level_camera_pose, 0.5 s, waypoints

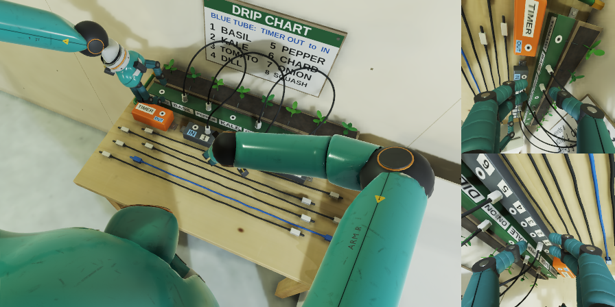R 4 737 421, -6 86 51, -77 29 -57, 34, tips 0 -26 145, 12 25 147, -12 25 146. L -174 673 563, 46 87 16, 20 -28 94, 34, tips 0 26 145, 12 -24 146, -12 -25 147. Base. Camera 1567, 3 88 48, 100 -3 0
R501684355494586551423529443034t500500500i500500500m500500500 L457668391546587516520472594034t500500500i500500500m500500500 B500500500

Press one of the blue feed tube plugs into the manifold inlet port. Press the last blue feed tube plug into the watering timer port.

R525680330517598511451518414034 L447663364498599514546488588034m500500501
